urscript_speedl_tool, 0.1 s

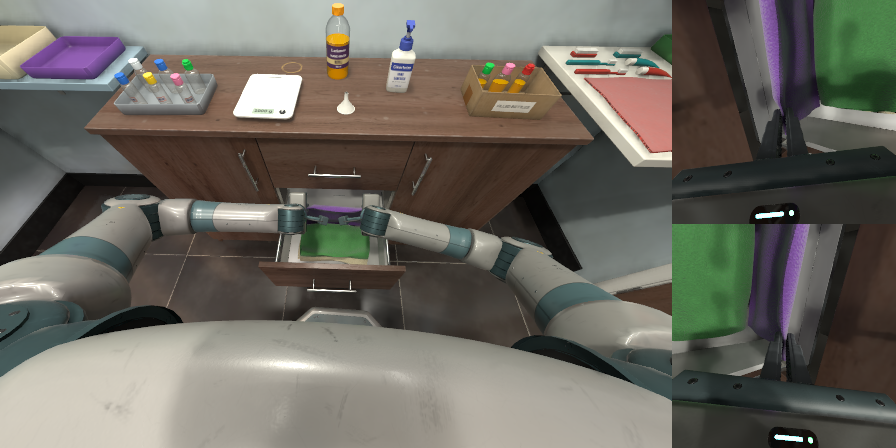R 109 705 469, 2 76 65, 3 -65 76, 8. L -116 706 475, 2 76 65, -3 65 -76, 8. Base. Head 4 60. Camera 1208, 0 87 50, 100 0 0

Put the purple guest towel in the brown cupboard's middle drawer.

speedl(in_tool([0.000, -0.075, 0.010, 0.27, -0.02, -0.01]), a=5) # right
rq_move(245) # right
speedl(in_tool([0.002, 0.073, 0.012, -0.28, 0.01, -0.01]), a=5) # left
rq_move(244) # left
set_base([0.000, 0.000, 0.00])
set_head([0.00, 0.00])
